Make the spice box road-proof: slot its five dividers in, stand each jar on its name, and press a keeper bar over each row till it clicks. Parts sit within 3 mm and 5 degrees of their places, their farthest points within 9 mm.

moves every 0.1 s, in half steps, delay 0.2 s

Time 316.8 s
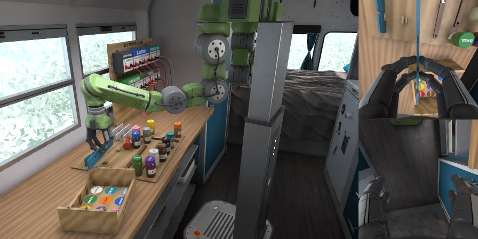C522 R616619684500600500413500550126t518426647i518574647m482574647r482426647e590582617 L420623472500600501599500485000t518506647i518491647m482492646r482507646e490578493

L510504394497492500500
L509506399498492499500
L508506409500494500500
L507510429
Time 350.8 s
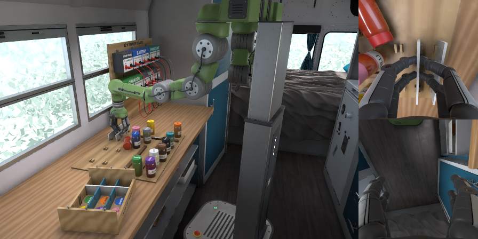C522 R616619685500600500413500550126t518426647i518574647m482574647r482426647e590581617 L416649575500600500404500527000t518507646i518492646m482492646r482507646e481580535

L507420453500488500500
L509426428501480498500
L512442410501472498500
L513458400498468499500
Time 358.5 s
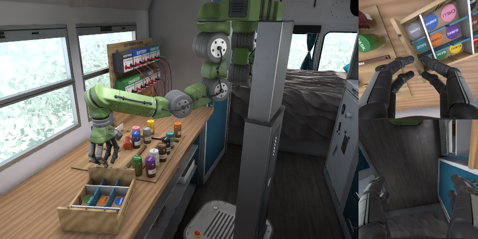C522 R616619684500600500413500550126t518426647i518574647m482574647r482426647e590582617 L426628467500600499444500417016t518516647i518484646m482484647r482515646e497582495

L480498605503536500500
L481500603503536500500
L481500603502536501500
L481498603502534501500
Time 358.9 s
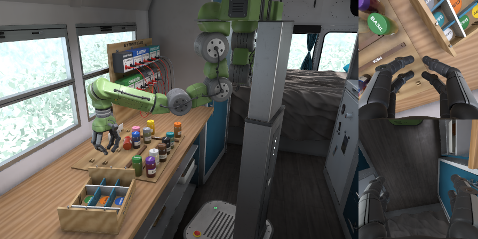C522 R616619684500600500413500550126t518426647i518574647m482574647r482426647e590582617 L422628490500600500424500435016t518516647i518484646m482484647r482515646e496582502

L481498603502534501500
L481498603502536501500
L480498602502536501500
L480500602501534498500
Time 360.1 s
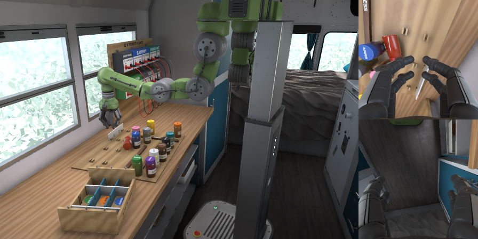C522 R616619685500600500413500550126t518426647i518574647m482574647r482426647e590582617 L408631559501600500400501509016t518516647i518484646m482484647r482516646e477574530

L487542566502516501500
L492542536502508501500
L497534513
hold
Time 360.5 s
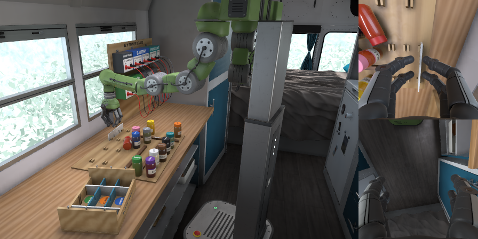C522 R616619685500600500413500550126t518426647i518574647m482574647r482426647e590582617 L405639577501600499404501526016t518516647i518484646m482484647r482516646e471572539

hold
L501500496502500501500
L500500497
hold
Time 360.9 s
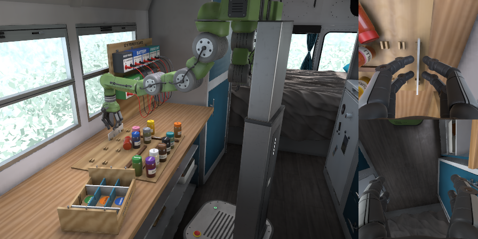C522 R616619685500600500413500550126t518426647i518574647m482574647r482426647e590582617 L405643578500600500404500527016t518516647i518484646m482484647r482516646e471572539

hold
hold
hold
L502498494
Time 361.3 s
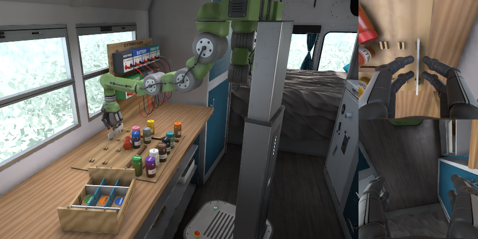C522 R616619685500600500413500550126t518426647i518574647m482574647r482426647e590582617 L405643578500600500404500527016t518516647i518484646m482484647r482516646e471572539

hold
L501500496
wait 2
L500512500t500497500i500502500m500503500r500498500
L500526500t500494500i500504500m500505500r500496500
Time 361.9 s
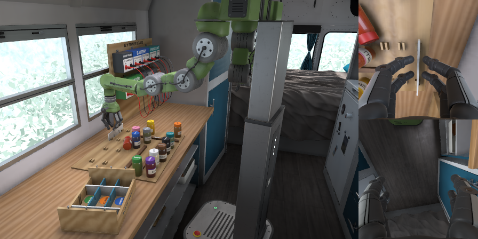C522 R616619685500600500413500550126t518426647i518574647m482574647r482426647e590582617 L405643577500600500404500527016t518516647i518484646m482484647r482516646e471573539

L501530498m500505500r500496500
L501524498t500494500i500504500m500505500r500496500
L501514498t500494500i500504500m500505500r500496500
Lt500495500i500504500m500505500r500496500
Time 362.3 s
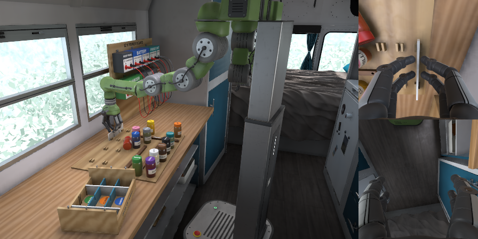C522 R616619685500600500413500550126t518426647i518574647m482574647r482426647e590582617 L405648578500600500404500527007t518510647i518487646m482488647r482512646e471574539

Lt500500499i500504500m500501499r500495500
Li500499500m500500499r500495500
Lt500497499i500501500m500503499r500499500
L503494497t500489496i500511495m500513495r500491495
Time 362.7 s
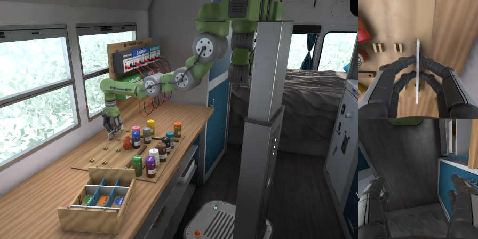C522 R616619685500600500413500550126t518426647i518574647m482574647r482426647e590582617 L405649578500600500404500527003t518508647i518490647m482490647r482508647e471574539

L501472496t500483493i500521490m500523489r500481489
L502448491t500480489i500527485m500529484r500475485
L507426474500494500500
L512416452500486500500t500482490m500527485
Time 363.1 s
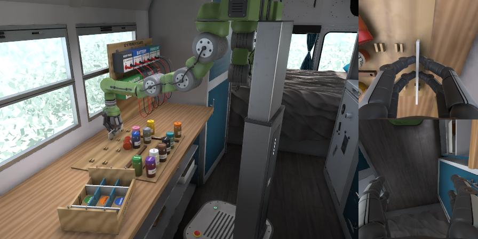C522 R616619685500600500413500550126t518426647i518574647m482574647r482426647e590582617 L405645578500600500404500527000t518506647i518490646m482491647r482507646e472573539

L517422429501476498500
L520438411500468497500
L523454401500464497500
L523466395498462499500
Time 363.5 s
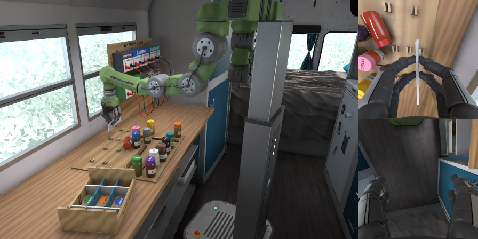C522 R616619685500600499413500550126t518426647i518574647m482574647r482426647e590582617 L407629566499600501401499514000t518505646i518490646m482492647r482507646e478574530

L523476392498462499500
L525482392500460497500
L525488392498460496500
L524492391497460497500
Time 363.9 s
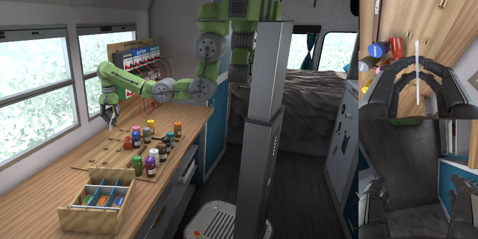C522 R616619685500600500413500550126t518426647i518574647m482574647r482426647e590582617 L412622544499600501401499486000t518505646i518490646m482492647r482507646e486577519

L525496389498460499500t500482490r500477487
L525498389498462499500
L525500389498462499500
L525502389498460499500
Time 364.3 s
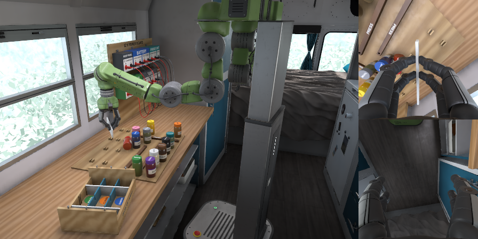C522 R616619685500600500413500550126t518426647i518574647m482574647r482426647e590582617 L417620520499600501410500457000t519505646i518490646m482492647r482507646e492578510

L524502391498460499500
L524502391498462499500
L525502389498462499500
L525502389498460499500
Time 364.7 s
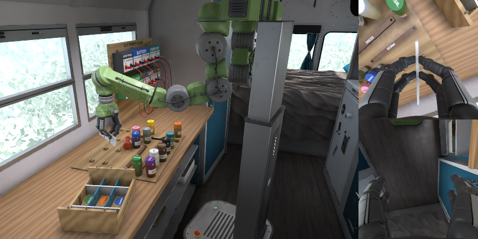C522 R616619684500600500413500550126t518426647i518574647m482574647r482426647e590582617 L423620497499600501426500433000t519505646i518490646m482492646r482507646e497580502

L525504392500462500500
L524506393500462500500
L524510393498462499500
L524512393498462499500
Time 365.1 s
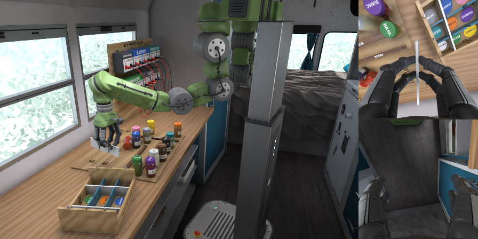C522 R616619684500600500413500550126t518426647i518574647m482574647r482426647e590582617 L428621473499600501448501414000t519505646i518490646m482492646r482507646e498581495

L526516395498462499500
L526522395497462500500
L522534402499466502500
L520544414499474502500
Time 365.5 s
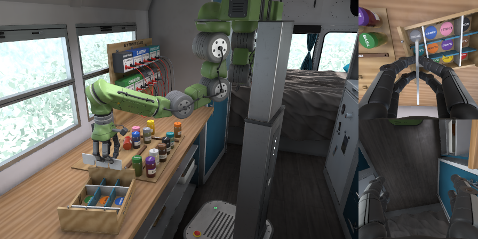C522 R616619684500600500413500550126t518426647i518574647m482574647r482426647e590582617 L433625450500600501475501403000t519505646i518490646m482492646r482507646e497582486

L514548441497484500500
L508544470497492500500
L504526490
hold
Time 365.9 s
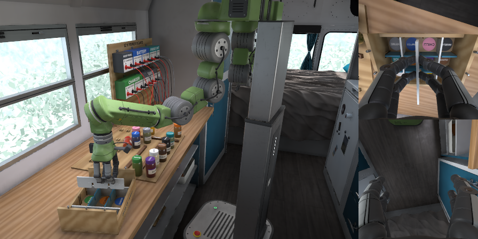C522 R616619684500600500413500550126t518426647i518574647m482574647r482426647e590582617 L437634434500600501492501400000t519505646i518490646m482492646r482507646e496586481

Lt500481490r500478488
hold
hold
L500500500
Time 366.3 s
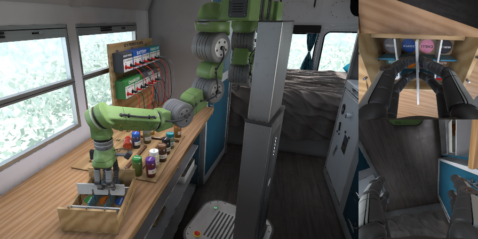C522 R616619684500600500413500550126t518426647i518574647m482574647r482426647e590582617 L437636433500600500493500400000t519505646i518490646m482492646r482507646e496587481

L500504500500502500500
L498512499502506501500
L498518499502506501500
L500518500
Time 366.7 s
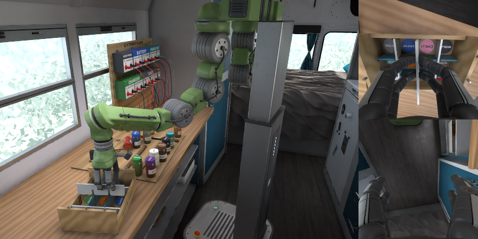C522 R616619684500600500413500550126t518426647i518574647m482574647r482426647e590582617 L436638433500600500491500400000t519505646i518490646m482492646r482507646e496587481

L502520501
L501526498
L500530500
L499534502
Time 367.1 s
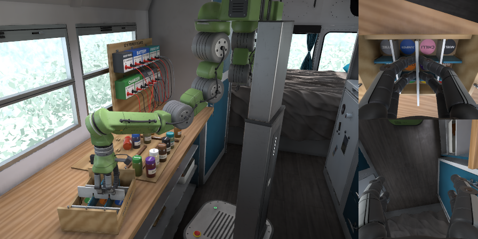C522 R616619684500600500413500550126t518426647i518574647m482574647r482426647e590582617 L437642433499600501490500401000t519505647i518490646m482492646r482507646e496589481

L500530500
L500524500
L501516498499500502500
hold
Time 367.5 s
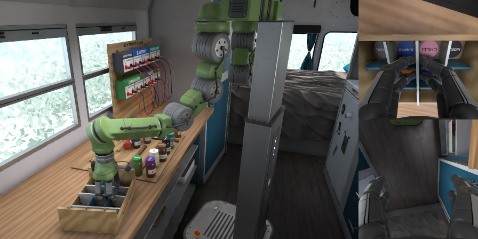C522 R616619684500600500413500550126t518426647i518574647m482574647r482426647e590582617 L436649433499600501489501401000t519505647i518490646m482492646r482507646e497591481

hold
hold
hold
Lt500490495i500514494m500514493r500489495
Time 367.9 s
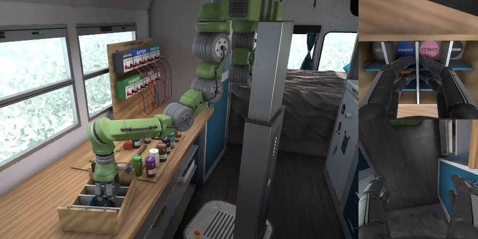C522 R616619685500600500413500550126t518426647i518574647m482574647r482426647e590582617 L436649433499600500489500401000t519505647i518490646m482492646r482507646e497591481

Lt500501500i500501500m500501500r500499500
Li500499500m500499500r500501500
Lt500502500i500499500m500499500r500501500
Lt500502500i500498500m500498500r500502500
Lt500502500i500498500m500498500r500502500
Lt500510500i500492500m500492500r500509500
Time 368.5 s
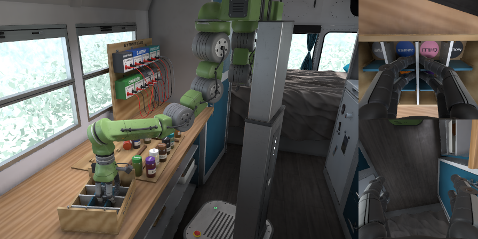C522 R616619684500600500413500550126t518426647i518574647m482574647r482426647e590582617 L436650433499600500489500401003t519508647i518488647m482489647r482509646e497592481

L502498501t500514500i500487500m500487500r500514500
Lt500515500i500487500m500487500r500514500
Li500492500
Li500497500
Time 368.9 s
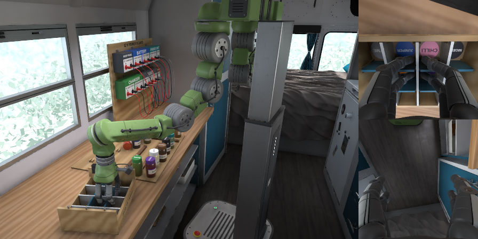C522 R616619684500600500413500550126t518426647i518574647m482574647r482426647e590582617 L436650433499600500490500401024t519519647i518479647m482481647r482518646e497592481

hold
L502482501
L500450506
L499426523500504500500
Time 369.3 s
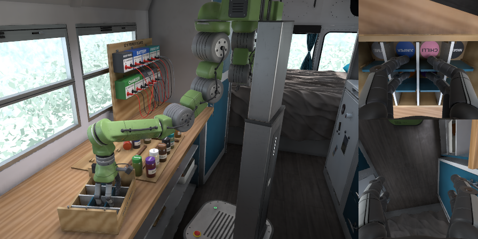C522 R616619684500600500413500550126t518426647i518574647m482574647r482426647e590582617 L436650433499600500489500401035t519526647i518474647m482474647r482525646e497591481

L495420551501512498500
L491432577501518498500
L488450596501526498500
L489466607501530498500
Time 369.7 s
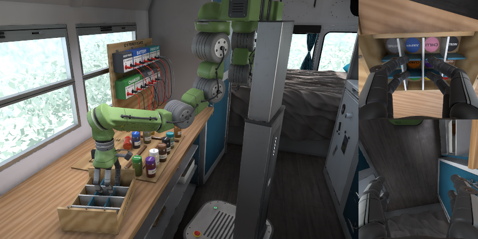C522 R616619684500600500413500550126t518426647i518574647m482574647r482426647e590582617 L435634441499600500484500401035t519526647i518474647m482474647r482525646e498587486

L489478613501530498500
L490490611501532498500
L492496613503532500500
L495498612503532500500
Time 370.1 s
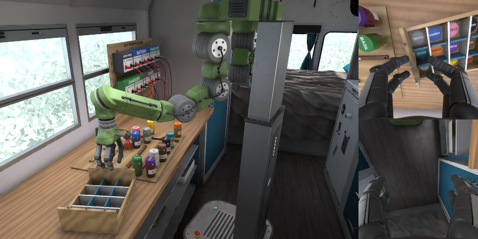C522 R616619684500600500413500550126t518426647i518574647m482574647r482426647e590582617 L433628464499600500463499407035t519526647i518474647m482474647r482525646e501586495

L498498612500532500500
L499500611500530500500
L502500610503530500500
L505500610503530500500
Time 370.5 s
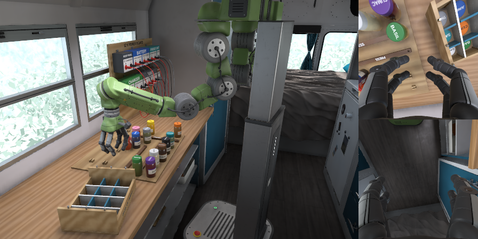C522 R616619684500600500413500550126t518426647i518574647m482574647r482426647e590582617 L432627489499600499442499419035t519526647i518474647m482474647r482525646e505587503

L507498610503532500500
L512500611503532500500
L513500610503530500500
L517500608500530500500
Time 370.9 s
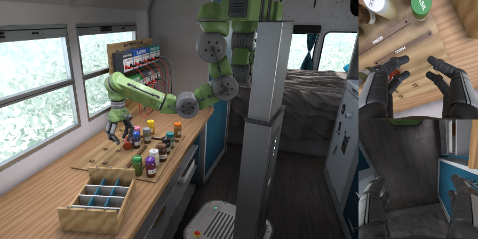C522 R616619685500600500413500550126t518426647i518574647m482574647r482426647e590582617 L433627514500600500424500435035t519526647i518474647m482474647r482525646e506587509

L520498608500530500500
L524500609503532500500
L526500607503532500500
L531500604503530500500
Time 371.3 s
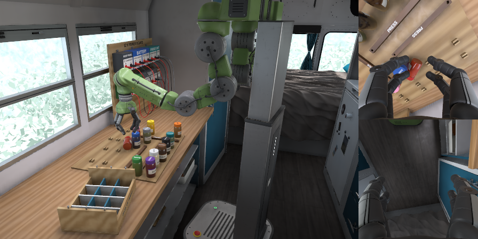C522 R616619685500600500413500550126t518426647i518574647m482574647r482426647e590582617 L436627538500600499411499454035t519526647i518474647m482474647r482525646e506587515

L534500604503530500500e497494534
L538504602501530498500e498494536
L544504602503532500500e500496537
L548506597503530500500
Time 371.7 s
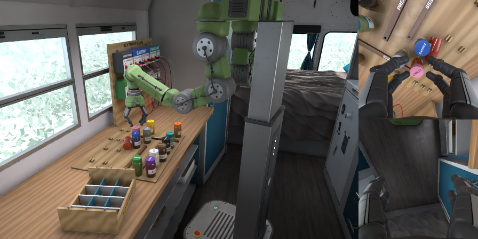C522 R616619685500600500413500550126t518426647i518574647m482574647r482426647e590581617 L443628562500600500403500475035t519526647i518474647m482474647r482525646e505586522

L547510592503524500500
L539516577502516501500
L528522553502510501500
L516518527
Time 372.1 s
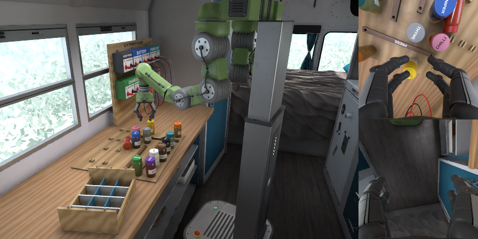C522 R616619685500600500413500550126t518426647i518574647m482574647r482426647e590582617 L453630583500600500400500496035t519526647i518474647m482474647r482525646e505587530

R500498497 L506508508
hold
L500498497501500498500
hold
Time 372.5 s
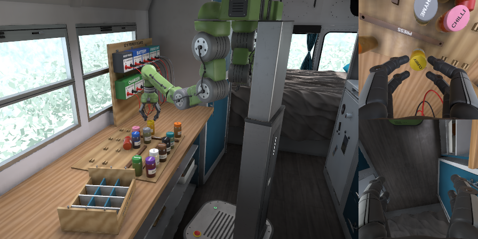C522 R616619685500600499413500550126t518426647i518574647m482574647r482426647e590582617 L456633589500600500400500499035t519526647i518474647m482474647r482525646e506588532

hold
L500516497t500494500i500505500m500506500r500495500
L500532497
L500530497t500494500i500505500m500506500
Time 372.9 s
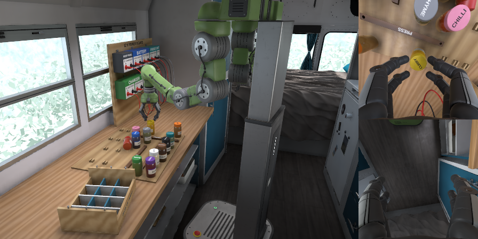C522 R616619685500600500413500550126t518426647i518574647m482574647r482426647e590582617 L456634589500600500400500499035t519526647i518474647m482474647r482525646e506588532

L500518497t500494500i500505500m500506500r500495500
L500508497t500494500i500502500m500506500r500495500
Lt500500499i500500499m500501499
Lr500498500
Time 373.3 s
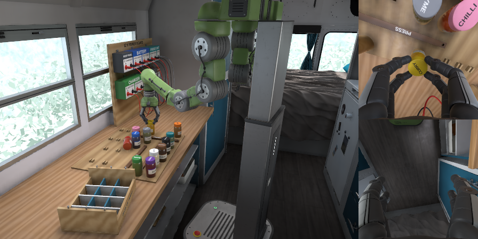C522 R616619685500600500413500550126t518426647i518574647m482574647r482426647e590582617 L456639589500600500400500499023t519518647i518479647m482481647r482519646e506590532

Lt500491497i500512497m500512496r500491497
L501502498t500484495i500521493m500522492r500482493
L501496498t500484495
L500474494t499485494i500520492m500521491r500482492
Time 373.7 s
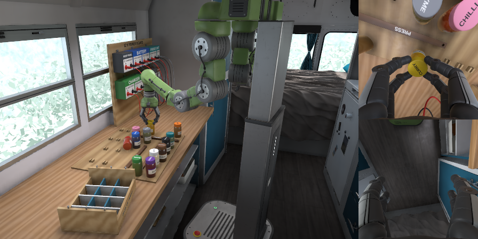C522 R616619685500600500413500550126t518426647i518574647m482574647r482426647e590582617 L456639589500600500400500499021t519517646i518480646m482482646r482517646e506591532

L498448490t499484493i500521492m500522491r500481491
L491426474t499483493r500479491
L484414454t499482492i500523490m500524489r500479490
L477418432t499481492i500526489m500526488r500476489
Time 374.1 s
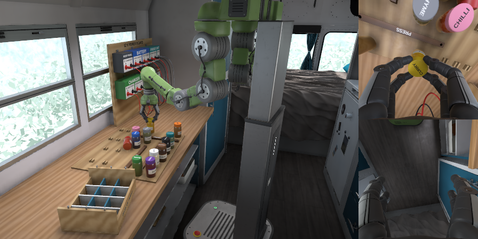C522 R616619685500600499413500550126t518426647i518574647m482574647r482426647e590582617 L456632588500600500400500499019t519516647i518481646m482483646r482516646e505586531

L470432416500502500500
L465450403
L463462399497502500500r500477489
L463472396497502500500
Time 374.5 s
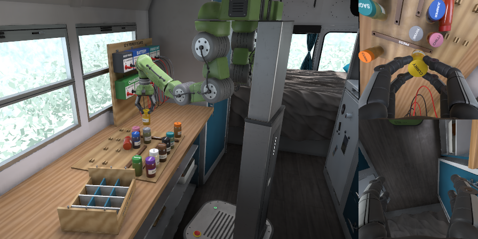C522 R616619685500600499413500550126t518426647i518574647m482574647r482426647e590582617 L450616573500600501400500499018t519516647i518482646m482483646r482515646e506578524

L463478393e499486467
L466484390500502500500
L467488389e497496470
L467492389497502500500
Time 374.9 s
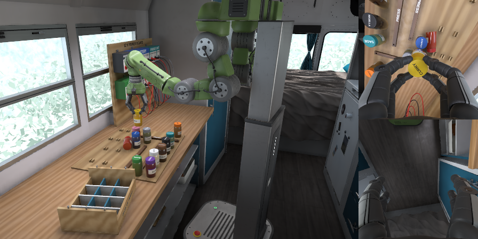C522 R616619685500600499413500550126t518426647i518574647m482574647r482426647e590582617 L442611550500600501400500500018t519516647i518482646m482483646r482516646e507574516

L467496389497502500500
L470498389
L473498388499502502500e484506476
L473498388
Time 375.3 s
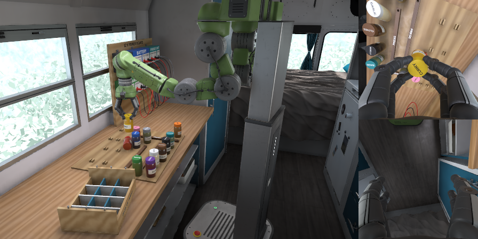C522 R616619685500600500413500550126t518426647i518574647m482574647r482426647e590582617 L435609527500600501400500502018t519516647i518482646m482483646r482516646e505573510

L473500388497502500500
L474498390
L476498391499502502500
L477498390
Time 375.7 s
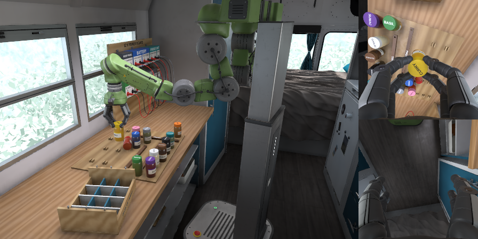C522 R616619685500600500413500550126t518426647i518574647m482574647r482426647e590582617 L429609503500600501400500503018t519516647i518482646m482483646r482516646e500573504

L478500388499502502500
L478500388
L480500389499502502500
L480502389
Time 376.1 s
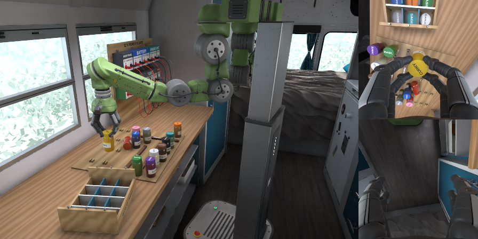C522 R616619685500600500413500550126t518426647i518574647m482574647r482426647e590582617 L424610479500600501400500505018t519516647i518482646m482483646r482516646e493571496

L480502389499502502500
L483502389
L484504391
L484508393497502500500
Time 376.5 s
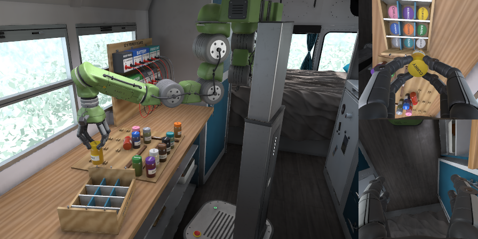C522 R616619684500600500413500550126t518426647i518574647m482574647r482426647e590582617 L419610455500600501400500506018t519516647i518482646m482483646r482516646e485568484

L485510399
L489514421
L494516449
L497510476
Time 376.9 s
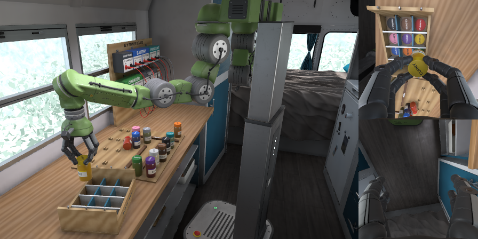C522 R616619684500600500413500550126t518426647i518574647m482574647r482426647e590582617 L416613432501600501400501507018t519516647i518482646m482483646r482516646e478565472

hold
hold
hold
hold
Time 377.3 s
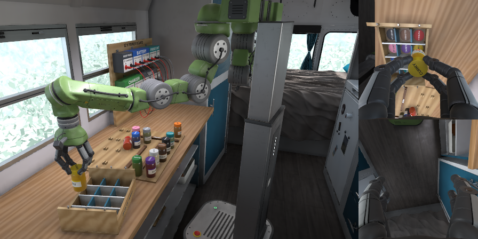C522 R616619684500600500413500550126t518426647i518574647m482574647r482426647e590582617 L415615428501600501400501507018t519516647i518482646m482483646r482516646e477565471

hold
hold
L503498503
Li501525489m501526489r501476489
Li501525489m501526489r501476489
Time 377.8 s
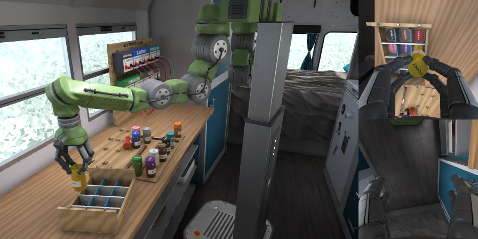C522 R616619684500600500413500550126t518426647i518574647m482574647r482426647e590582617 L415615428500600500400500507018t519516647i518482646m482483646r482516646e477565471

Li501526489m501525489r501476489
Li501526488m501526488r501476488
L503508500i501526488m501526488r501476488
L503524500500500503500i501526488m501525488r501476488
L502544501i501525489m501525489r501476489
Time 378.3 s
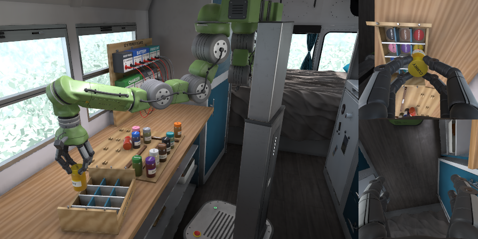C522 R616619684500600500413500550126t518426647i518574647m482574647r482426647e590582617 L415615428500600500400500507018t519516647i518482646m482483646r482516646e477566471

L502562501i501526489m501525489r501476489
L502572501i501526488m501525488r501476488
L502568501i501526488m501525488r501476488
L502552501i501526488m501525488r501476488
